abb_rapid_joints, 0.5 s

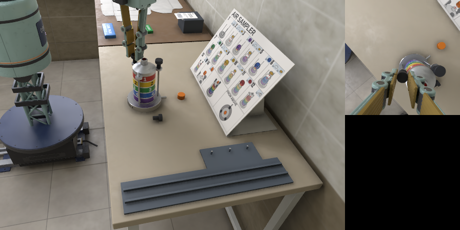R joints 48 36 108 0 36 89, 524 -545 188, 0 0 -100, 68 -73 0, 25. Torso joints 151. Base. Camera 430 -1360 632, 22 72 -66, 97 -23 7
MoveAbsJ [47.8,36.1,107.5,0.0,36.2,89.3], vmax, fine, tool0;
g_MoveTo 24.9;
Set_torso [151.4];
Set_base [0.0,0.0,0.0];

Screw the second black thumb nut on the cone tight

MoveAbsJ [47.8,36.1,107.5,-0.2,36.3,136.1], vmax, fine, tool0;
g_MoveTo 21.2;
Set_base [-0.1,-0.1,0.0];
